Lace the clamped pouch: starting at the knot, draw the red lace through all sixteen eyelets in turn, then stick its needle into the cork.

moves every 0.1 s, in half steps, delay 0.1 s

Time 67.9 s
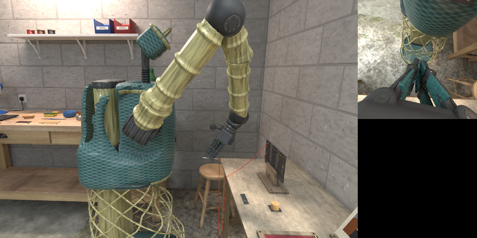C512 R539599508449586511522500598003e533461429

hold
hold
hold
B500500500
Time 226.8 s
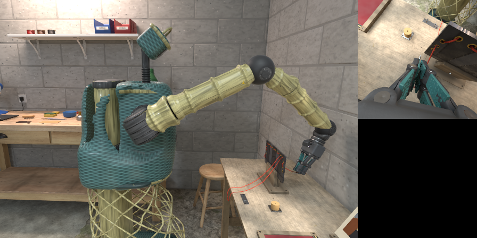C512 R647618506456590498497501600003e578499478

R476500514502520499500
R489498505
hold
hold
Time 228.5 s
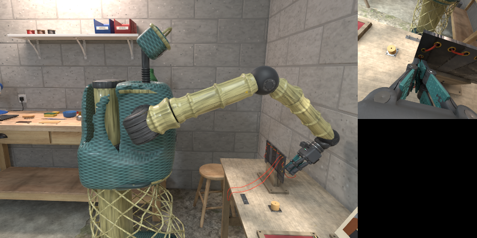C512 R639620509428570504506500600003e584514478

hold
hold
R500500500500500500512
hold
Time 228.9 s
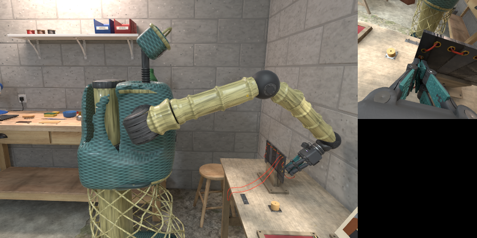C512 R639620509427568504506500600004e584514478

hold
hold
hold
R509498500500500496500
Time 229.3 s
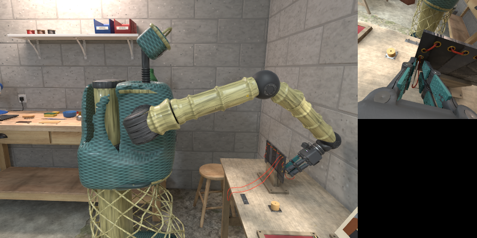C512 R639620509427568504506500600018e584514478

R520498499500500491500
R532504498498500483500
R541516498498500474500
R541524498499500471500e497492495
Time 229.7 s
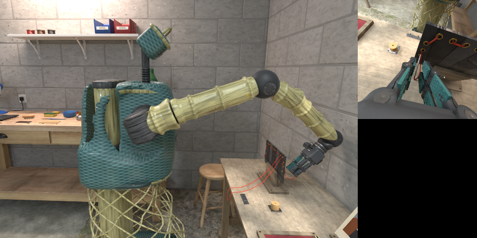C512 R645621508436577504506500600018e584513479

R532530498498500474500
R516532497500500482500
R500528500
R496516500
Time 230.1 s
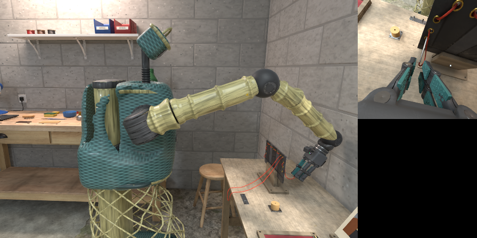C512 R650628508446584503506500600018e584513478

R497506499499500498500
hold
hold
R499498503
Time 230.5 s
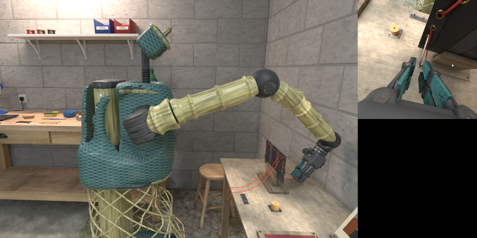C512 R649628508447585503506500600018e584513478

R498498505
hold
hold
R500498500500500500482
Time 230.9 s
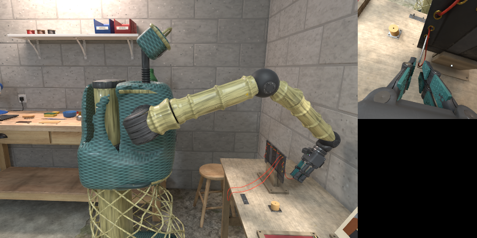C512 R649628508447585503506500600018e584513478

hold
hold
hold
R498498501499500498500
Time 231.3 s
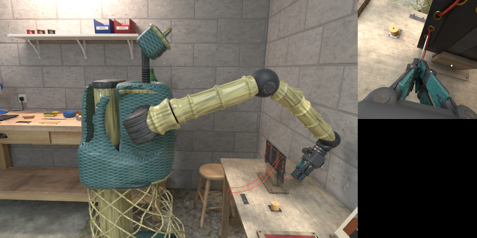C512 R649628508447585503506500600003e584513478

R498490501499500485500
R496478500498500474500
R487470500498500468500
R479472502499500465500
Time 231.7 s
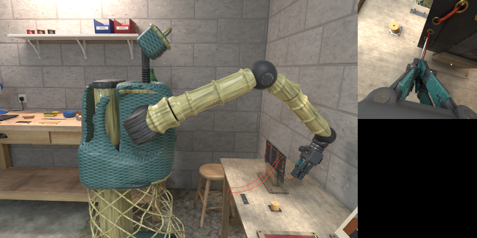C512 R648624508462592502505500600003e578500478

R470474501498500468500
R462476501498502472500
R465484501498502479500
R471490501499500485500
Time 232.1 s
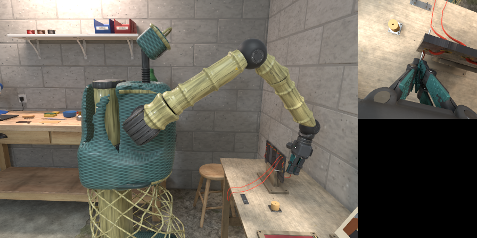C512 R641620508483599501506500600003e567482478

R480496501
R489498501
hold
R496500502500500500512
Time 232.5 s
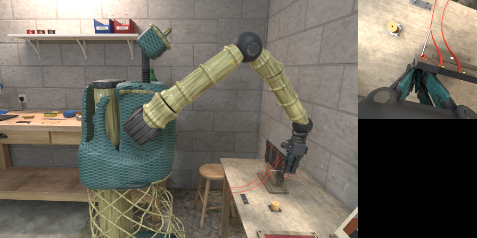C512 R638619508486599501506500600003e565479479

hold
hold
hold
R496496502
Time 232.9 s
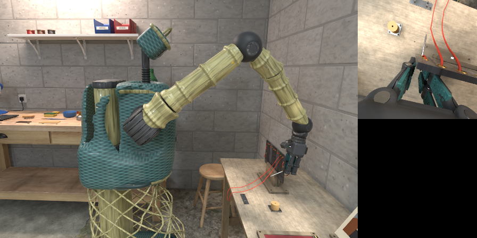C512 R638619508487599501506500600017e564478479

R498476501
R501452502
R505428502
R507416501
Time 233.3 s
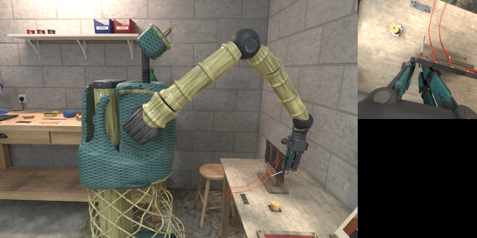C512 R639610508487599501506500600018e561474478

R506416499
R502422499e469468486
R473444495500500496500e455456486
R440470491499500489500e440442491
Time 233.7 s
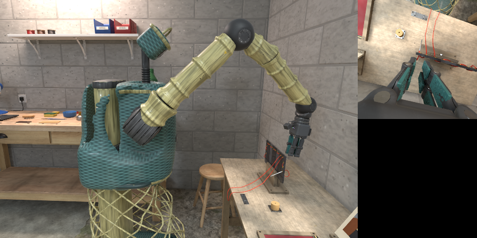C512 R637594508488599501506500600018e552465476

R418486491499500485500
R413500491498500483500
R438526492499500489500
R471550496500500496500
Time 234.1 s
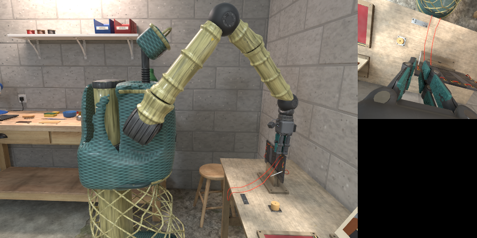C512 R621594506500600500506500600018e540454477

R499566498
R506568499
R504560500
R504550503
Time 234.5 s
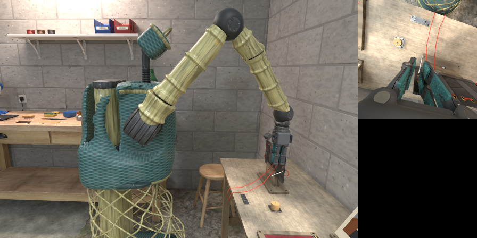C512 R621609506500600500506500600018e547460479

R504542513
R505538524
R505534520
R503528510
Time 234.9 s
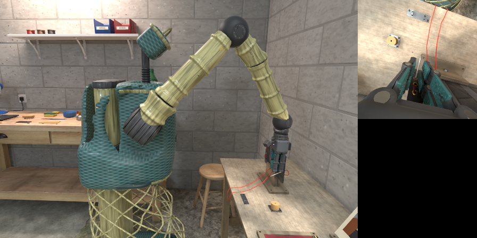C512 R622618509500600500506500600018e553465483

R501514502
R500504500
hold
hold
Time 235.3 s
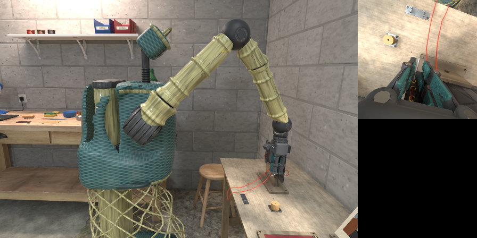C512 R622620509500600500506500600018e554467484

hold
hold
hold
hold
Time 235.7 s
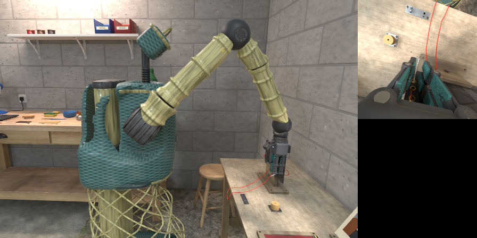C512 R622620509500600500506500600018e554467484

hold
hold
hold
hold
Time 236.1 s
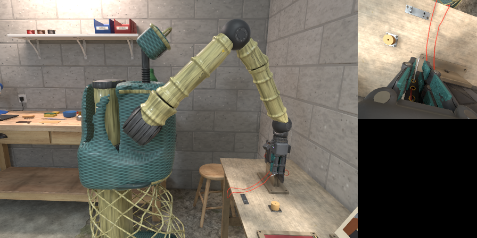C512 R622620509500600500506500600018e554467484

hold
hold
hold
hold
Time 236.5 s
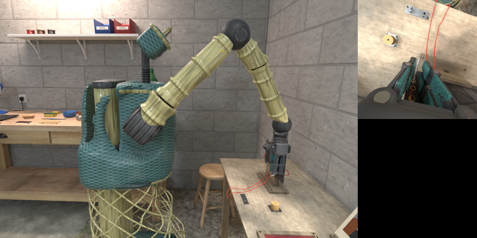C512 R622620509500600500506500600018e554467484

R503498501500500500490
R505498502
R504500500
R506498499
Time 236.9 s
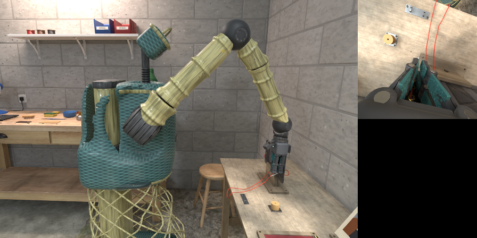C512 R623620510500600500506500600006e554467484

R506498499500500500500
R506498499500500500495
hold
R504498500
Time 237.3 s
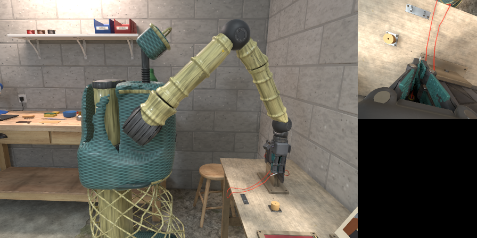C512 R623620510501600500505500600003e554467485

R500500500500500509500
R493500499502500517500
R478500500503500525500e520520459
R465502501503502530500e521522461
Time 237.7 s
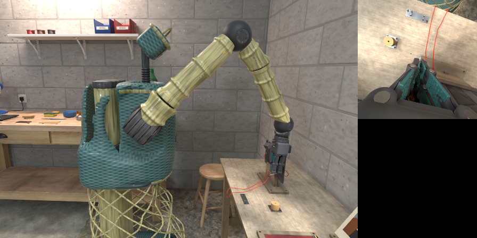C512 R621620510490599500505500600003e556469480

R464498504501502524500e514514478
R469494504500502518500e505506488
R461490506502504517500
R448490508502504523500
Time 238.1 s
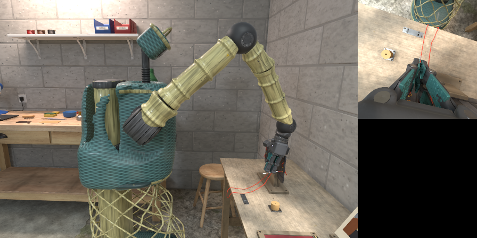C512 R612619511474597502507500600003e558471476

R441488511502506523500
R436490515502508521500
R435492518501508515500
R436496520500510509500
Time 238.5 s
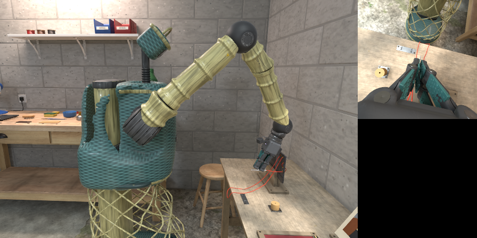C512 R599617514461592505513500599003e557469475

R435498523500512504500
R430498525501510502500
R423498524501508502500
R414498524
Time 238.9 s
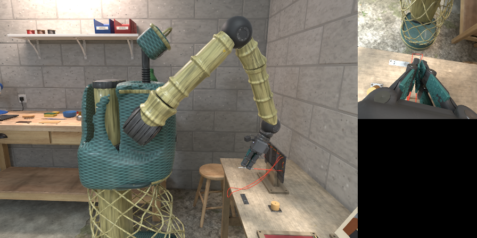C512 R583617519460591508520500598003e552464477

R407498523501502502500e473474504
R401500521e471476505
R401500520e471476510
R399498520e473478513
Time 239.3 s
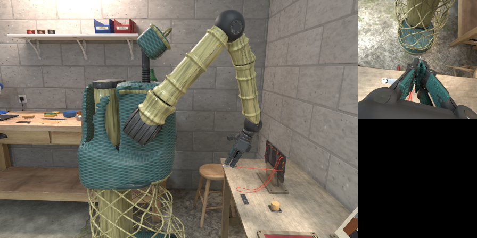C512 R563617523460591508521500598003e545458480

R406498521e477480511
R415500517e481484511
R435498514e486488507
R456498510e493494504
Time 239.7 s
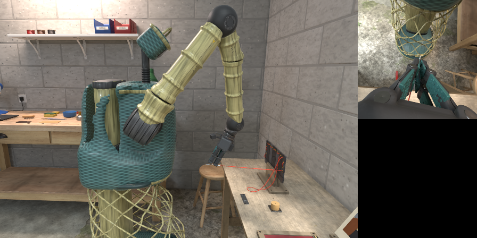C512 R544617528460591509521500598003e540454483

R478500506e498498501
Re501500497
R500500500
hold
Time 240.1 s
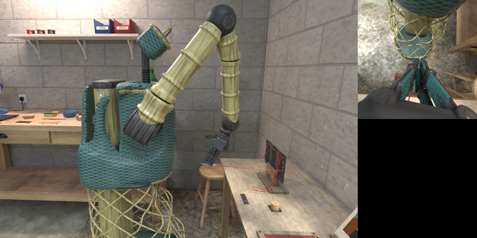C512 R542617528459591509521500598003e540454483

hold
B496500500
B489500500
B481500500
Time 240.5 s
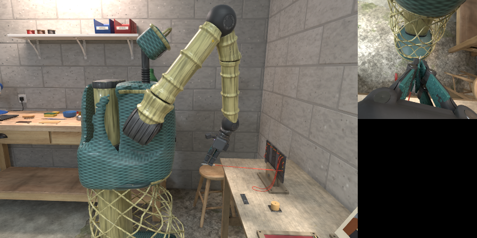C512 R540617528459591509521500598003e537454483

R496498500499500498500 B473500500
B465500500
B459500499
B452500499
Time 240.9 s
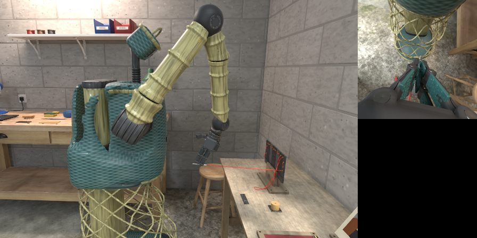C512 R525617529459591509521500598003e522454484

B446500499
B441500499
B437500499
B434500499
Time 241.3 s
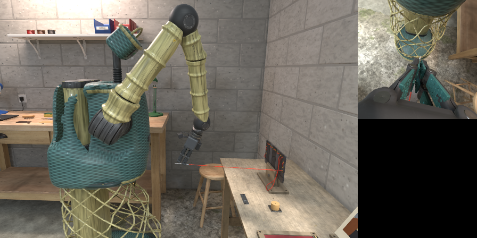C512 R499617530460591509522500598003e496454485

B432500499
B430500499
B430500499
B431500498
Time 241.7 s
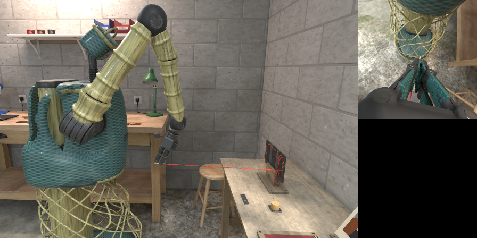C512 R469617531460591509522500598003e465454487

B433500498
B435500499
B439500499
B443500499
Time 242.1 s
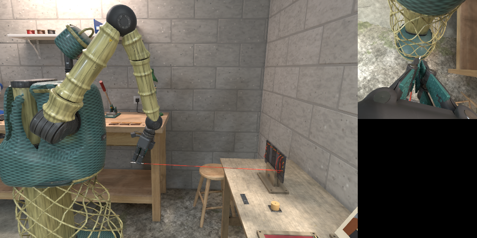C512 R440617532460591509522500597003e436454488

B449500499
B455500499
B462500499
B468500499
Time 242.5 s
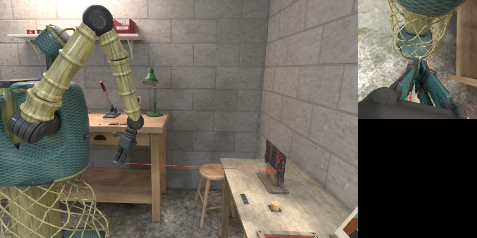C512 R419617533460591509523500597003e416454489

B476500500
B485500500
B493500500
hold
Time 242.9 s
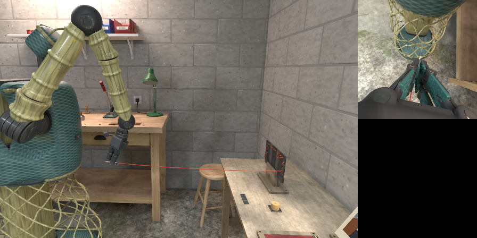C512 R412617534460591509523500597003e409454489

hold
hold
hold
R496500502
R492500502
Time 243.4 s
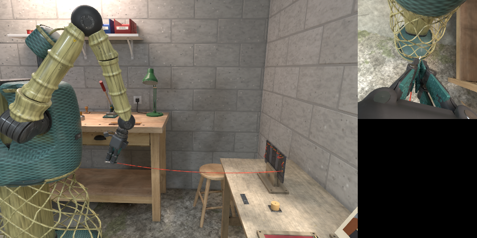C512 R412617534460591509523500597003e409454489

R489500501
R489500501
R489498501
R487498502
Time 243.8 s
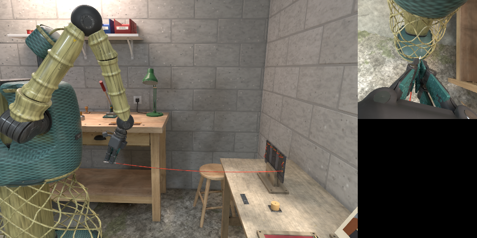C512 R410617534460591509523500597003e408453489

R487500502
R489500501
R489500501
R487500502
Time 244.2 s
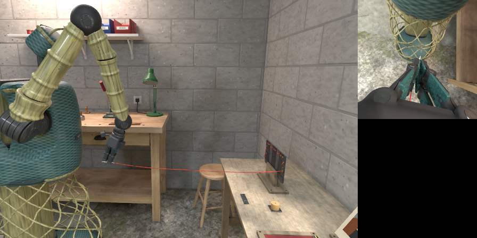C512 R407617534460591509523500597003e408453490

R488500503
R490500503
R489500501
R488498499
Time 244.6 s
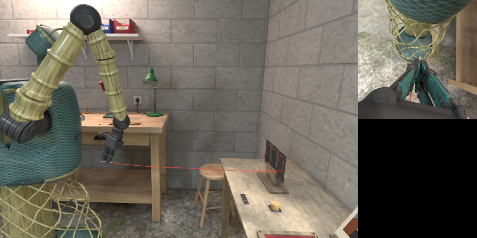C512 R405617535460591509523500597003e407453490

R487498502
R487500502
R487500502
R489500501
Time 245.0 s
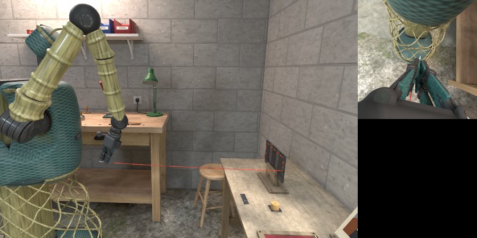C512 R402617535460591509523500597003e406452491

R502500499
hold
R503500501
hold
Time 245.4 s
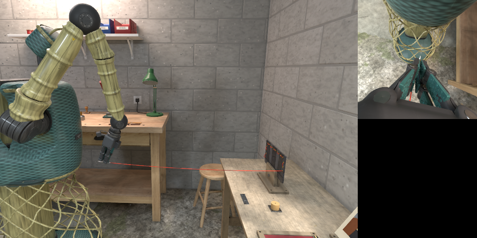C512 R402617535459591509523500597003e407452491

hold
hold
hold
B505500500
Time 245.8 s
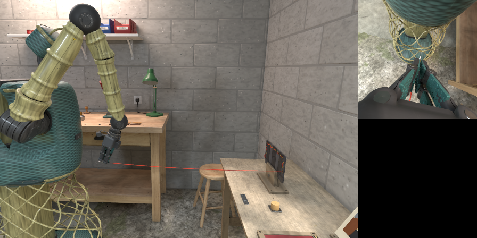C512 R402617535460591509523500597003e407452491

B513500500
B521500500
B529500500
B537500500
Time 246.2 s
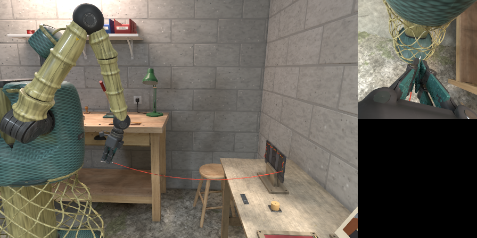C512 R409617534460591509523500597003e415452490

B545500500
B552500501
B557500501
B562500500
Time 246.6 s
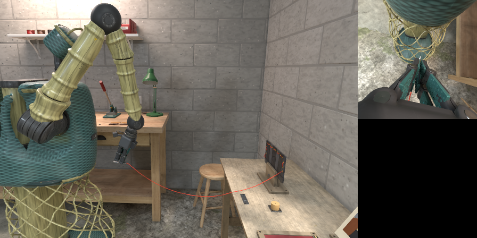C512 R430617533460591509522500597003e438452489

B565500500
B567500501
B568500501
B569500500
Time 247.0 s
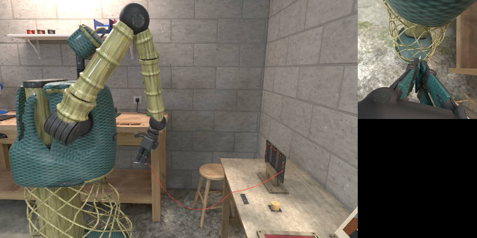C512 R459617532460591509522500597003e467452487

B568500500
B565500501
B561500501
B556500500
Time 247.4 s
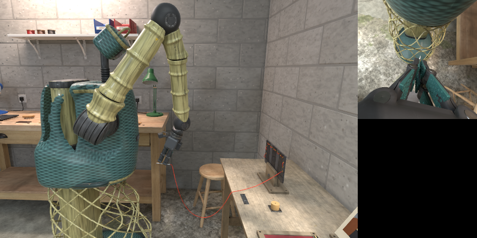C512 R488617530459591509522500598003e496452486

B550500500
B544500500
B537500500
B528500500
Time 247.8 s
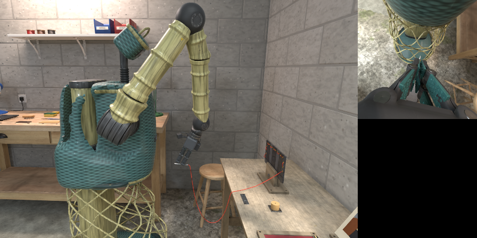C512 R509617529459591509522500598003e516452484

B520500500
B511500500
hold
hold
